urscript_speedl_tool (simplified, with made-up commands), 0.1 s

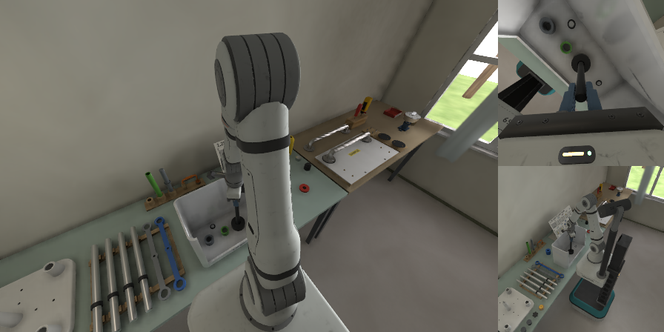R -52 634 432, 0 100 0, 6 0 100, 17. Base. Head -32 45. Camera 848, 0 71 71, 100 0 0

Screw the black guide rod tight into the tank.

speedl(in_tool([0.006, -0.003, 0.010, -0.01, 0.00, 0.19]), a=5)
rq_move(230)
set_base([0.000, 0.000, 0.00])
set_head([0.00, 0.00])
